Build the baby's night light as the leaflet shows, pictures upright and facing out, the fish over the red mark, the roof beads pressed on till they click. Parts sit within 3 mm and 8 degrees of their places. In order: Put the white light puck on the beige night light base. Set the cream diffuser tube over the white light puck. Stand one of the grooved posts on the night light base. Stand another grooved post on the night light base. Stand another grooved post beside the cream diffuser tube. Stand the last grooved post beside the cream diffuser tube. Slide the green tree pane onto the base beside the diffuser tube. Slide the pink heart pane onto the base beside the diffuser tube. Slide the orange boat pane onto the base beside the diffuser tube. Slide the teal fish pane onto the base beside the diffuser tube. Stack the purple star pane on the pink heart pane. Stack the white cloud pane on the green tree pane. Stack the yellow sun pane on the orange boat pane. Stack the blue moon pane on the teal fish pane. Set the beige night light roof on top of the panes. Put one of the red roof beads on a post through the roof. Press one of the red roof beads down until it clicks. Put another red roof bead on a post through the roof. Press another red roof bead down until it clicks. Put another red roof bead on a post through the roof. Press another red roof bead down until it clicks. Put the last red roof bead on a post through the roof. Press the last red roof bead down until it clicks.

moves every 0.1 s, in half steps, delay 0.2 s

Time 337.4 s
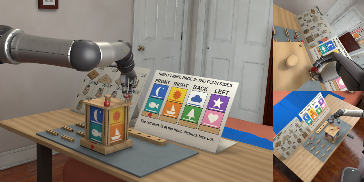C511 R494576614500600500531501595014t512524604i520550605m505552605r492536547e465530521

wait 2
R498500500500500498500
R496502501
R496506501
R496510501
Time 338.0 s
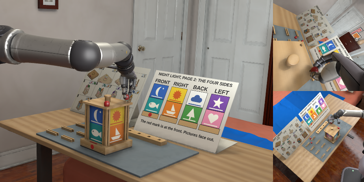C511 R494577614500600500531500595014t512524604i520550605m505552605r492536547e465530521

R496512499
R498512500
R498510500
Rm500495497
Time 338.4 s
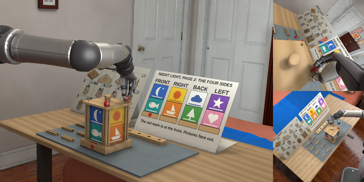C511 R493579614501600500531500595014t512524604i520550605m505552605r492536547e465530521

hold
R498500500
hold
hold
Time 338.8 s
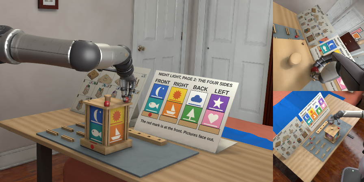C511 R493580614501600500531500595014t512524604i520550605m505552604r492536547e465530521

R498498502t500504499i500499499m500498499
R498496502t500499500i500501500m500501500
R498494502t500498500i500502500m500502500
R498492502t500497500i500503500m500503500
R498488500
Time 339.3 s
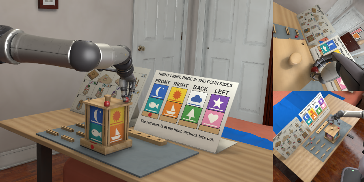C511 R493580614501600500531500595016t512523605i521551605m505553605r492536547e465530521

R500482498t500499500i500504500m500501500r500499501
R500482498r500499504
R500486500t501501500m500501500r500498505
Rm500501501r500499505
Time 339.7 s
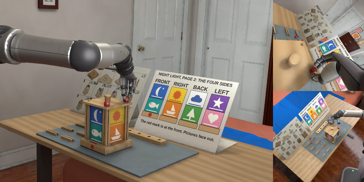C511 R494577614501600500531500595022t512521604i520556605m505555605r492535549e465530520

Rr500499504
Rr500500503
hold
Rt500505500i499496500m500495500
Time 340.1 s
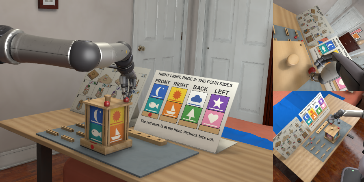C511 R494576614501600500531500595022t513522604i520556605m505557605r492534554e465530521

hold
R498500500t500505500i500496500m500494500
R498504500t500504500i500496500m500494500
R498508500t500504500i500496500m500494500
R498512500500500502500t500504500i500495500m500494500
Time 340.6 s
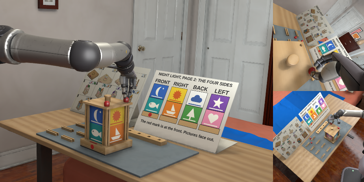C511 R494577614501600500531500595012t513527605i520552605m505551606r492534555e465530520

R498516500t499500500i500495500m500499499
R498520500i500495500m500500499
R498524500t500500499i500495500
R498528500t500507498i499499499m500498499
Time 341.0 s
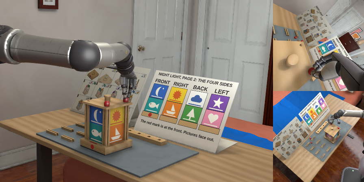C511 R494577614500600501531499595007t513527605i520546605m505547605r492534555e465530521

R498530498t501511497i499498498m500496499r500500499
R498532498r500500498
R501502504500500500500
Rr500500498
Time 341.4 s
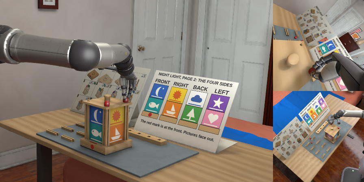C511 R494578614500600501531499595008t513526605i520545605m505548604r492534555e465530521

hold
hold
R496504499
Rm500494498
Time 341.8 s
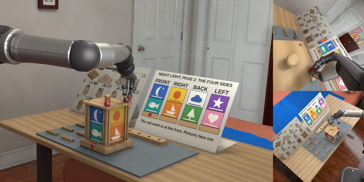C511 R494578614500600502531498595007t513528605i520545605m505549605r492534552e465530521

hold
hold
R498504502t500508498
R498498502t500504499i500499500m500497499
R498492502t500499500i500501500m500501500
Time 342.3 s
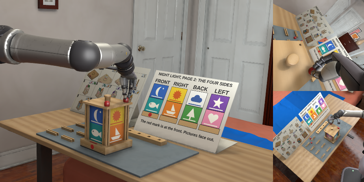C511 R494578614500600502531498595006t513528605i520545605m506549606r492534552e465530521

R498476502t500498500i500502500m500502500
R498462502t500497500i500503500m500504500
R498452500t500496500i500504500m500505500
R498454500t500489500i500513501m500512500r500500501
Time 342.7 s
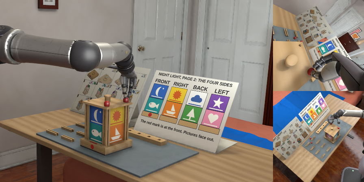C511 R494576614500600501531499595009t513527605i520547605m506550606r492534552e465530521

R498468500t500487500i500518501m500515500r500500502
Rr500500503
hold
hold
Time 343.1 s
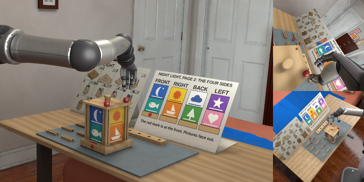C511 R494569614500600502531498595035t513515605i520562606m506564606r492534554e465530521

hold
hold
B504499500
B515497500
B530494500
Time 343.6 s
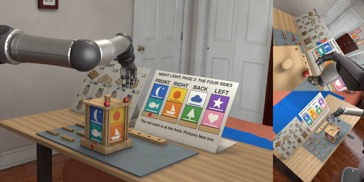C511 R494569614500600502531498595042t513512605i520566606m506567606r492534555e465530521

B543491500
R502504512 B553489500
B557488499
B555488499
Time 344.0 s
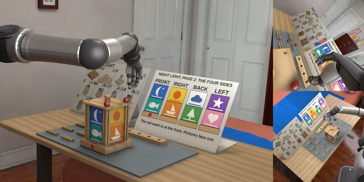C511 R503569629500600502531499595042t513512605i520566606m506567606r492534555e473530536

R496496497 B547490500
B536492500
B521496500
hold
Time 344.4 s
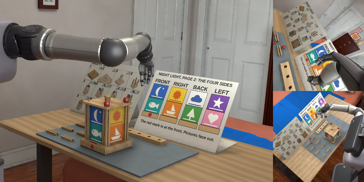C511 R513569648500600501531499595042t513512605i520566606m506567606r492534555e483530554

hold
hold
hold
hold
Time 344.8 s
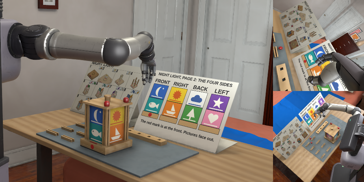C511 R513568648500600502531498595042t513512605i520566606m506567606r492534555e484530555

hold
hold
hold
R489506505500488500500
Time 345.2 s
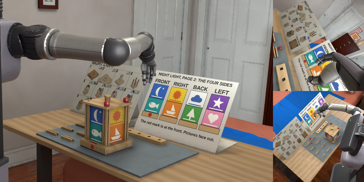C511 R514569649500600501531499595042t513512605i520566606m506567606r492534555e484530555

R480518511500474500500
R463532521500454500500
R450544527500438500500
R441552534500424500500
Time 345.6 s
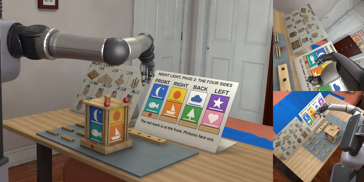C511 R512570650500600501523499597042t513512605i520566606m506567606r492534555e484530556

R437558536500416500500
R434560537500410498500
R432562537500410498500
R432562539500410498500
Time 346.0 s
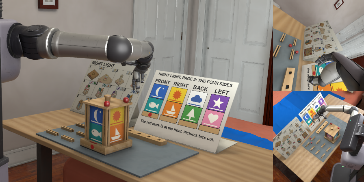C511 R501581656499600501475499597042t513512605i520566606m506567606r492534555e487527564

R430562539500410500500
R430562539500408500500
R430562539500408500500
R430562539500408500500
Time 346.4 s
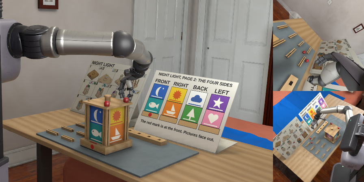C511 R490591662499600500430500572042t513512605i520566606m506567606r492534555e488525580

R430562539500408500500
R428560539502408498500e468536615
R428562539502410498500
R428562537500410498500
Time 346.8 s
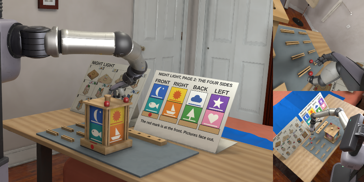C511 R481600667499600499406499533042t513512605i520566606m506567606r492534555e486527595

R430562537500410500500
R435558535500414500500
R439552532500422500500
R450540525500438498500
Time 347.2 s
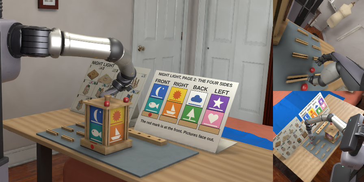C511 R468612674499600500403499477042t513512605i520566606m506567606r492534555e475536618

R463528517500454498500
R479516509500472498500
hold
hold
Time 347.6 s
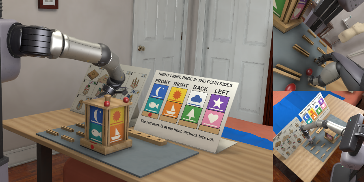C511 R461618678500600500414500449042t513512605i520566606m506567606r492534555e465541629

R496500499
hold
hold
hold
hold
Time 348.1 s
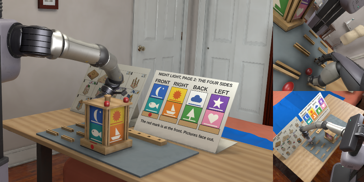C511 R461618678500600500415500447042t513512605i520566606m506567606r492534555e464542629

R498498498
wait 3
R498512498t500506500i500495500m500494500
R499526496
R499536496t500505500i500494500m500494500
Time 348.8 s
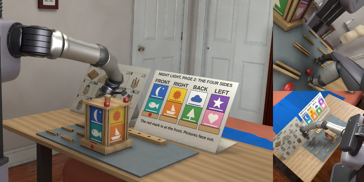C511 R461618678500600500415500447042t513512605i520566606m506567606r492534555e464542629

R498536498t500505500i500493500m500494500
R498526498t500504500i500493500m500494500
Rt500505500i500493500m500494500
Rt500505500i500493500m500494500
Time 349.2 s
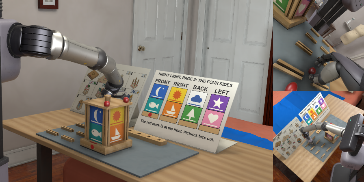C511 R461624677500600500415500447027t513519605i520558606m506558606r492534555e460546631

Rt500505500i500493500m500494500
Rt500505499i500493499m500493499
Rt500503499i500497499m500498499
Rt500508498i499497498m499497498r500500499
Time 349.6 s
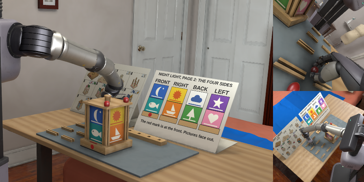C511 R461625677500600500415500447016t513523605i520550606m506552606r492534555e460547631

Rt501513496i499496498m499496497r500500497
Rt501514496i499495498m500494497
Rr500500498
Rt501511497i498494498r500500498
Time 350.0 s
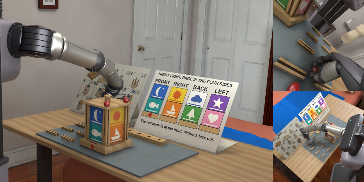C511 R461625677500600500415500447014t513524604i520549605m505551605r492534554e460547631

Rr500500498
R498488500
R498468500m499494498r500500498
R499440494
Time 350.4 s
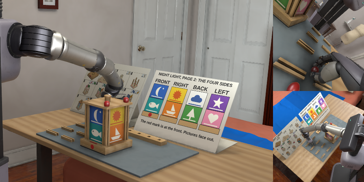C511 R461625677500600500415500447014t513524604i520549605m506552605r492534551e460547631

R497412481e565432456
R496392457r500501498
R492386424
R490388396
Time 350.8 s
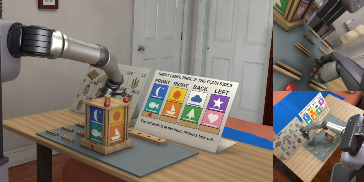C511 R461615676500600500415500447014t513524604i520549605m505551605r492534549e469537625

R489396373
R489404363500502502500t501512497r500501499
R487408359e550468341
R487410357500500502500e536492337
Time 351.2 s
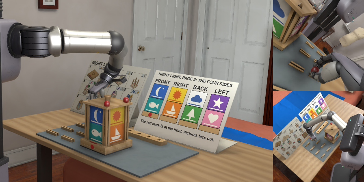C511 R461597660501600501415501447014t513524604i520549605m505551605r492535548e483524604

R487410359
R489410359
R489410361
R490428369
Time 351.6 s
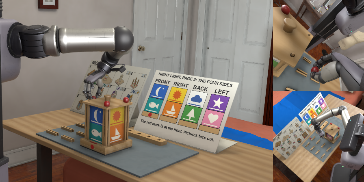C511 R459583637500600502415501447014t513524604i520549605m505551605r492536547e488523577

R492458384e472550379
R494494412
R497524449
R499532480
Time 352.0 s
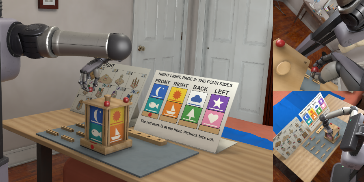C511 R458572616500600502415501447014t513524604i520549605m505551605r492536547e485530556

R499526496
hold
hold
hold
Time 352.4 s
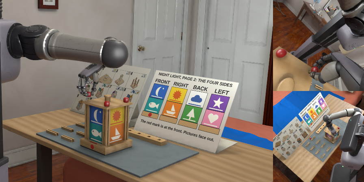C511 R458577611500600501415501447014t513524604i520549605m505551605r492536547e484531554

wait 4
R497500504
hold
hold
hold
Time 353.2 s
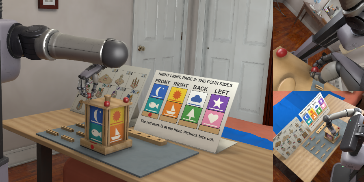C511 R458577612500600501415500447014t513524604i520549605m505551605r492536547e484531554

hold
R500498500
R500500500
R502504500
R500508500
R500512500
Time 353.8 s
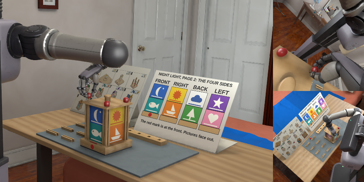C511 R458577612500600501415500447014t513524604i520549605m505551605r492536547e484531554

R498514502
R498514502t500512497
hold
R498504500
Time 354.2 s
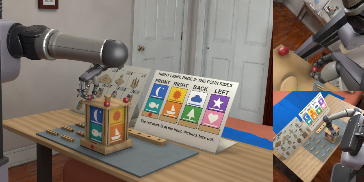C511 R458579612500600501415500447014t513524604i520549605m505551605r492536547e484531554

hold
hold
R498498502t500507498i500497499m500497498
R498496502t500501500i500499500m500499500
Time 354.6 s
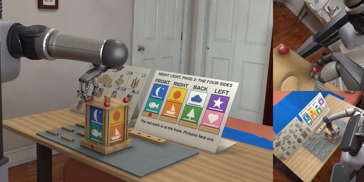C511 R458580612500600501415500447013t512524604i520549605m505552606r492536547e484531554

R498494502t500499500i500501500m500501500
R498490502t500498500i500503500m500503500
R498484502t500497500i500504500m500504500
R497478504
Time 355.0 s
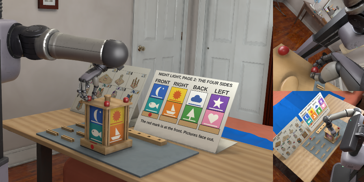C511 R458580612500600501415500447017t512523605i520550605m505553606r492536547e484531554

R497482504t500499500i500504500m500502500r500499502
R498488502t501501500r500498505
Rr500498506
Rr500499505
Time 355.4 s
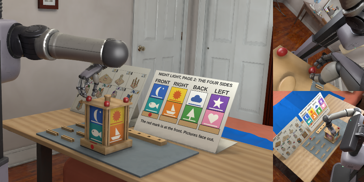C511 R458577612500600501415500447023t512521605i520555605m505557606r492535548e484531554

Rr500500504
hold
Rt500506500i500495500m500494500
R500500502
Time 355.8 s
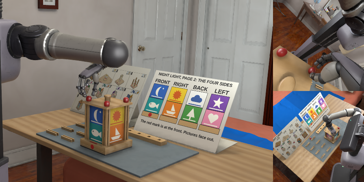C511 R458576612500600501415500447022t513522605i520556605m505557606r492534555e484531554

R500502502t500506500i500494500m500494500
R498508502t500505500i500494500m500494500
R498512502t500505500i500494500m500494500
R498514502t500505500i500494500
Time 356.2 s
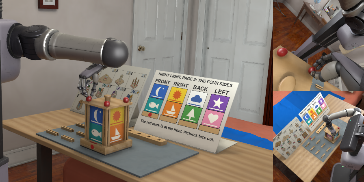C511 R459577612500600501415500447010t513528605i520550606m505550606r492534555e484531554

R500518502t500502499m500498499
R500522500t501509497i499497498m500495497r500500499
R502524500498500500500r500500498
R502528500i499498498
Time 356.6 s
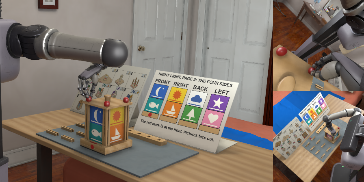C511 R458578612500600501415500447006t513528605i521545606m505548605r492534555e484531555

R502500502r500500498
hold
R502500502500500500500
hold
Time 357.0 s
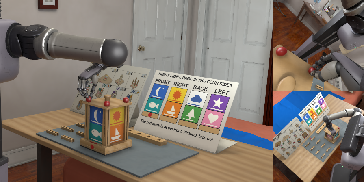C511 R458578612500600500415500447006t513528605i520546605m505549605r492534553e484531555

hold
Rt500508498m500494498
hold
R500500500t500505499i499499500m500496499
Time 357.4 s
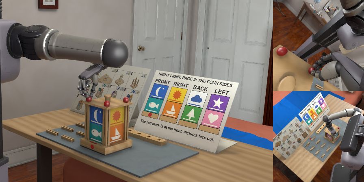C511 R458577612500600501415500447006t513529605i520546605m506549606r492534552e484531555

R500494500t500501500i500499500m499500500
R500482502498502500500t500499500i500501500m500502500
R499466506t500497500i500503500m500503500
R497464524498512500500t500493500i500508500m500507500r500500501
R495484554500528500500t500486499i500516500m500513499r500500502
R492514588500546500500t500486499i500517500m500515499r500500502
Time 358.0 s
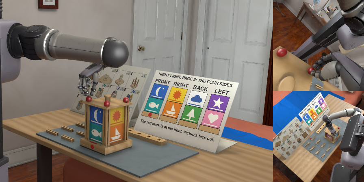C511 R458575612500600500415500448008t513528605i520547605m505550606r492534552e484531555

R492542618500562500500m500510500r500500502
R493560636500572500500m500505500
R498570643500578500500
R508574644500580498500
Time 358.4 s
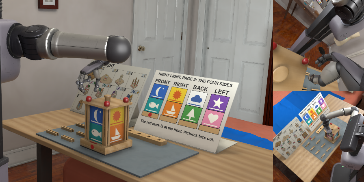C511 R458575624500600500406500466038t513514604i520564605m505565605r492534555e486528562

R523574642502580498500
R539574639502580498500
R556574633502580498500
R567574626502580498500e493516580
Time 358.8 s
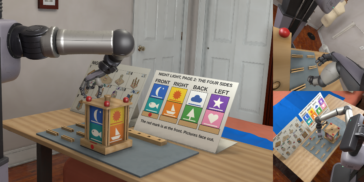C511 R459588650500600498401500515042t513512604i520566605m505567605r492534555e488524582

R576578622502580498500e489526579
R572584609502572498500
R560596589502558498500
R544596565502542498500
